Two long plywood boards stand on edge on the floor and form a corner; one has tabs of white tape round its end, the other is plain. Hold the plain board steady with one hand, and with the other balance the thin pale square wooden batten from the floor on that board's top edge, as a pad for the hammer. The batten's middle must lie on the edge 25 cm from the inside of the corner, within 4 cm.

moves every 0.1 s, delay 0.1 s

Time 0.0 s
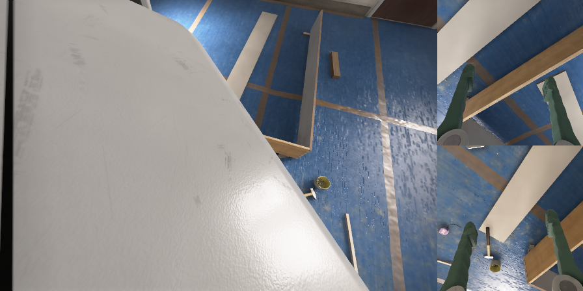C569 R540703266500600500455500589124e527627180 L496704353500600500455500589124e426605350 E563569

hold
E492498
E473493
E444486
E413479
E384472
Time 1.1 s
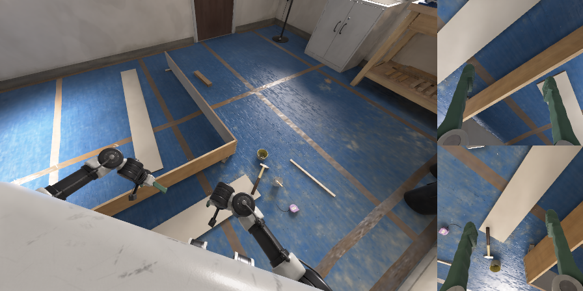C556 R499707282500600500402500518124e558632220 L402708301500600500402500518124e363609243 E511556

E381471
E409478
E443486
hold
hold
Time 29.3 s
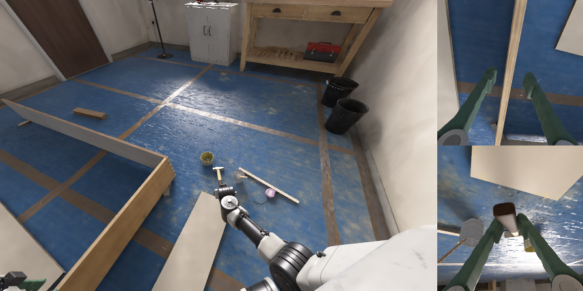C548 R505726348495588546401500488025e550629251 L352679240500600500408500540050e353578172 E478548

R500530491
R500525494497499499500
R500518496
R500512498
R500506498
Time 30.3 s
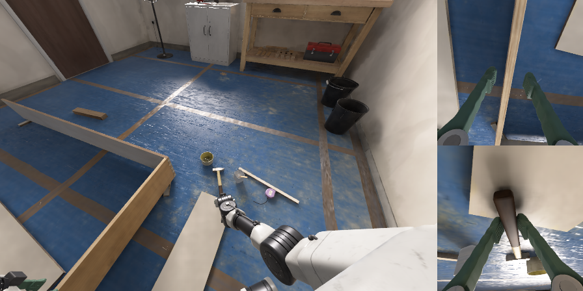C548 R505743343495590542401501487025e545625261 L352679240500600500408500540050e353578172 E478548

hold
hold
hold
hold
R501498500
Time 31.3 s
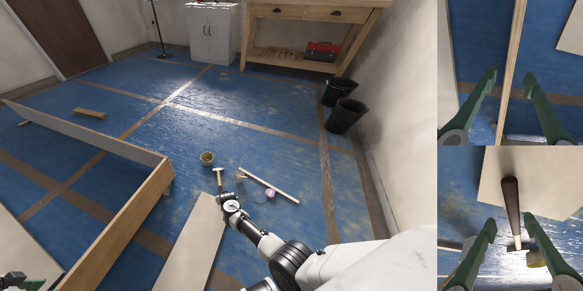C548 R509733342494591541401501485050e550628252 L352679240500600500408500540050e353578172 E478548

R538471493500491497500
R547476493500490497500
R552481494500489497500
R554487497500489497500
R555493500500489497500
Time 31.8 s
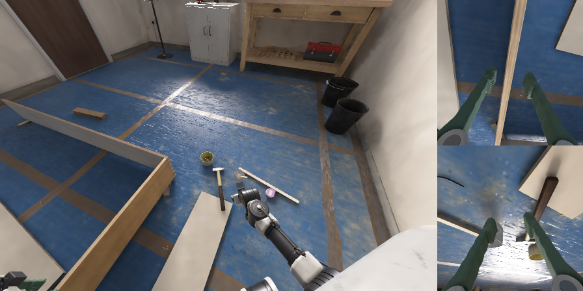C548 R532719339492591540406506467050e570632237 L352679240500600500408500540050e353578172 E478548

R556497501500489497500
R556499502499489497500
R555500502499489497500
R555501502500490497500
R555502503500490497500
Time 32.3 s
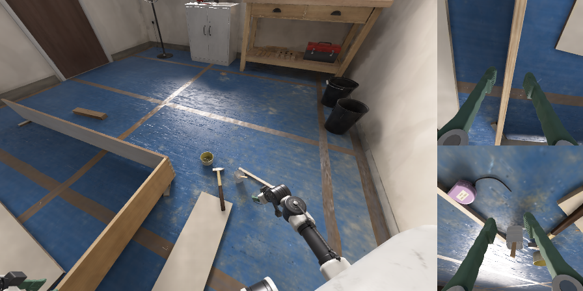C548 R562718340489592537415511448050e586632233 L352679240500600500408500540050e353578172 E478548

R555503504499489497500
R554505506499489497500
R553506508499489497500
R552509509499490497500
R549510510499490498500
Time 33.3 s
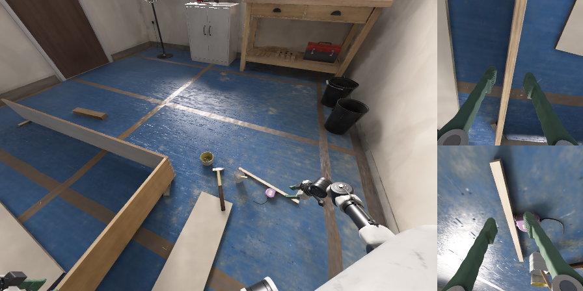C548 R614726348486594532440518422050e615622253 L352679240500600500408500540050e353578172 E478548

R507502502
hold
R500500500500500500500
hold
hold
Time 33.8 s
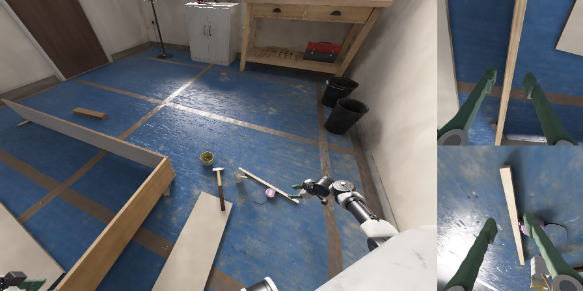C548 R617726349486594531442518421050e617621256 L352679240500600500408500540050e353578172 E478548

R493509506500500500488 L499509500e500501503
R487518513 L499518500500499501500e500501504
R483524517499500499500 L500524500e503507505
R483527518 L500525500e505511505
R487527514499500499500 L500524500500500500500
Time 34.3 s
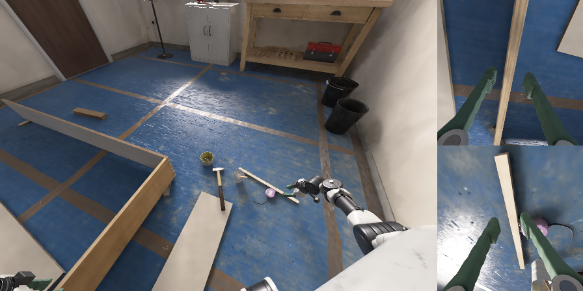C548 R611735355486594530442517420038e612621265 L352687240500600500408500539050e354580174 E478548

R493525508 L499520500
R498520503e482492530 L500515500
R500515501e485490529 L500511500
R502510502500501499500e489489526 L500507500
R506504505501501498500e492493516 L501505500
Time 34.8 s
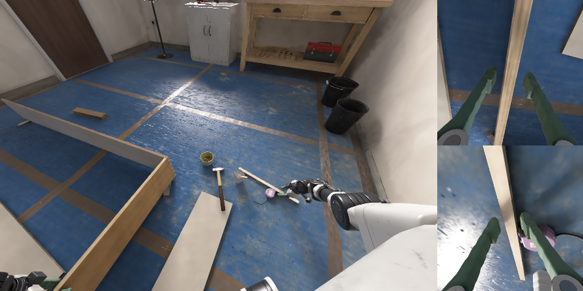C548 R608746358487595530442517420038e602616285 L352696240500600500408500539050e356584175 E478548

R501504500e494498508 L500504500
R496506496499500500500e494499505 L500504500
R495505496499500501500
hold
hold
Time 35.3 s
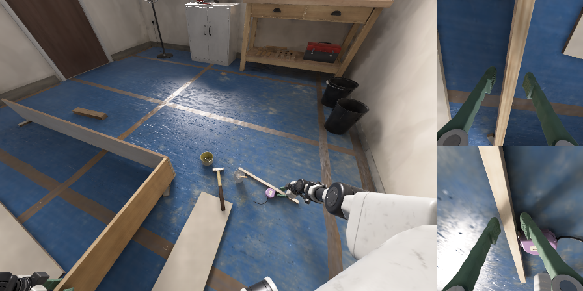C548 R608748358487594530442517421038e599614290 L352698240500600500408500539050e357586176 E478548

hold
R500501500499500500462 L500500500500500500460
L500500500500500500460
L500500500500500500460
L500500500500500500460
L500500500500500500469
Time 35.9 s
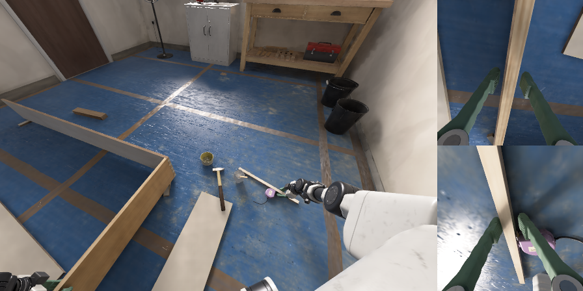C548 R608748357487595529442516420024e599614290 L352698240500600500408500539031e357586176 E478548

hold
hold
hold
R507495501501500499500e502510484
R503491501501499499500e503517469
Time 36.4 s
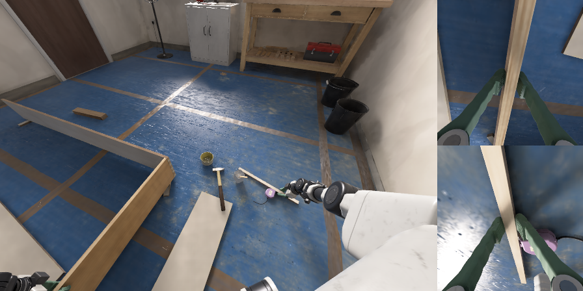C548 R608748358487595529441516421021e599614290 L352698240499600500408500539017e357586176 E478548

R494489499e503517468
R493486499
R499479500
R500473500e510509472
R499467500e514506474
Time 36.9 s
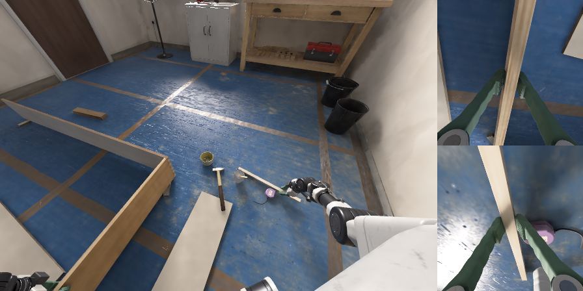C548 R608741358488595529442517420020e599623273 L352698240500600500408500539017e357586176 E478548

R498460500e510505474
R497455500e503506478
R496456500
R496461499
R495466499
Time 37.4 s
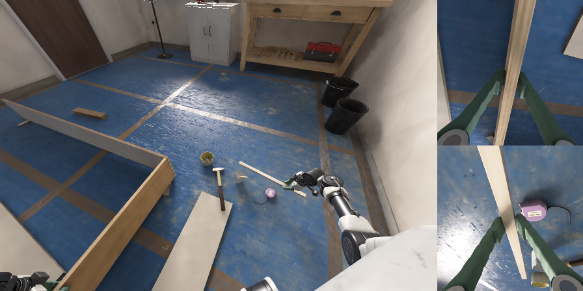C548 R607719357488595530442518421020e603626259 L352698240500600500408500539017e357586176 E478548

R496475500
R499488501
hold
hold
hold
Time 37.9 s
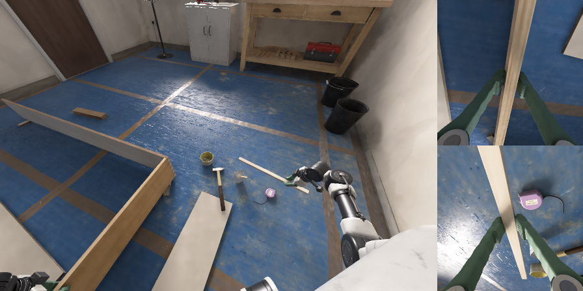C548 R605708357488595529442517420020e601627257 L352698240500600500408500539017e357586176 E478548

hold
R500499501500500501500
Re506498501
Re515495501
Re520493500
Re521492501
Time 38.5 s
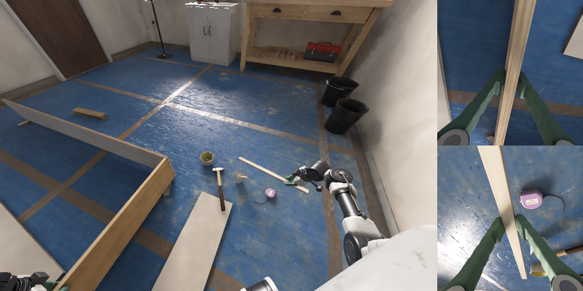C548 R605708357488595529442517421020e604626258 L352698240500600500408500539017e357586176 E478548

Re521491502
Re521490503
Re521490503
Re521489504
Re520488505
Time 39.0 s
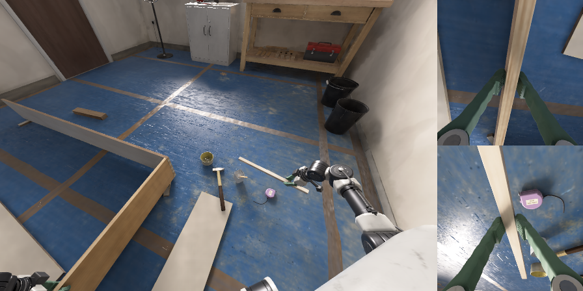C548 R605708357488595529442517421020e615621259 L352698240500600500408500539017e357586176 E478548

Re519488506
Re519487506
Re518487506
Re517486507
Re516486508
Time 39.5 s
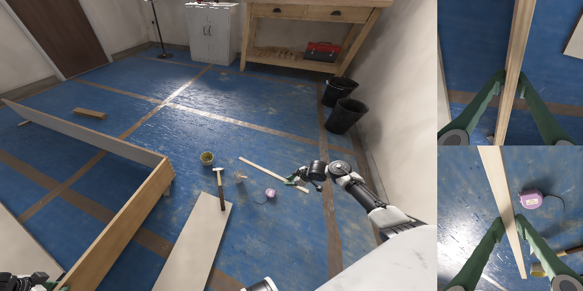C548 R605708357488595529442517421020e626614262 L352698240500600500408500539017e357586176 E478548

Re516486508
Re515485509
Re514485510
Re513485510
Re512485510
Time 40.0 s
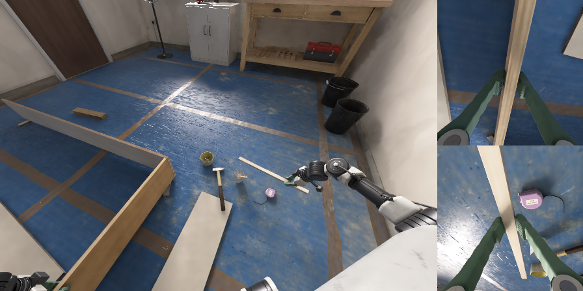C548 R605708357488595529442517420020e634606267 L352698240500600500408500539017e357586176 E478548

Re511485511
Re510485511
Re509485511
Re508485511
Re507486512
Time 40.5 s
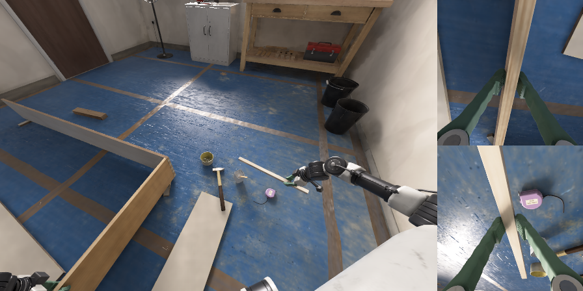C548 R605708357487595529442517421020e640598273 L352698240500600500408500539017e357586176 E478548

Re506486512
Re506486511
R499499500e505487511
Re504487511
R498498500e503488510
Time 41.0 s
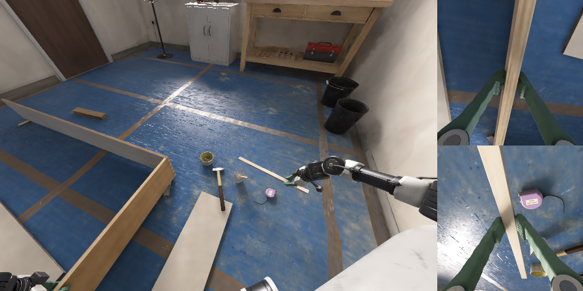C548 R605708357487595529442517421020e643591279 L352698240500600500408500539017e357586176 E478548

R490490498500499501500e504489507
R479480496
R469471495500498501500
R463466494
R460465493499498501500
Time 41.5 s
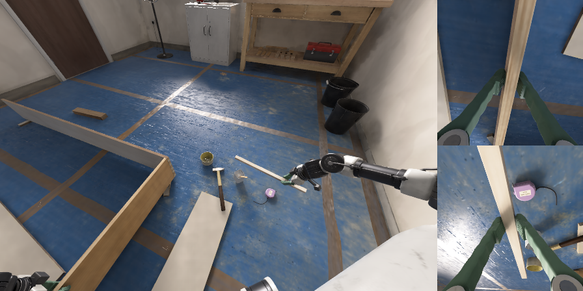C548 R596700356486595529443517420020e645585282 L352698240500600500408500539017e357586176 E478548

R459465493499498502500
R457467493500497502500
R455470491
R453473492499498502500
R451476491499498502500e479511517
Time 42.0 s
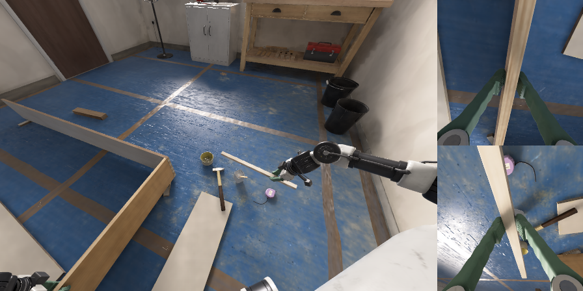C548 R573682351484594529446516418020e643584286 L352698240499600500408500539017e357586176 E478548

R450479491499498501500e475513519
R449482490499498501500e470513521
R448486489499498502500e467513521
R447489489500498502500
R446493489500497501500e460512521
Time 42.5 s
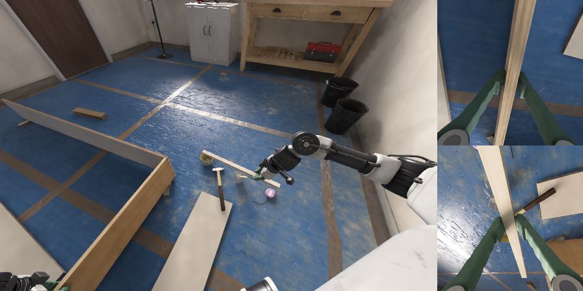C548 R546671346481594527448513416020e628591296 L352698240499600500408500539017e357586176 E478548

R446495488500497501500e458502527
R447496488499498501500e460493531
R447497488499498502500e458492528
R447497488e456494524
R447497488500498502500e454493521
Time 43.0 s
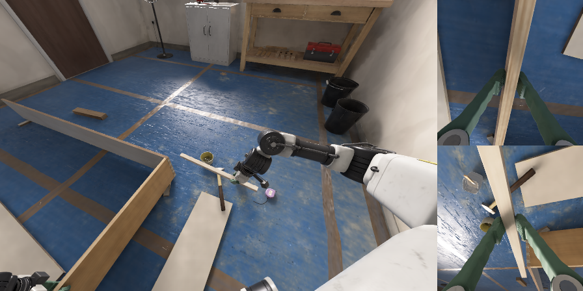C548 R516668340478594525451512413020e606592311 L352698240499600500408500539017e357586176 E478548

R447497488500497502500e452493517
R446496488e451500509
R447496488500498501500e450508500
R447497488500498502500
R447498488500498502500
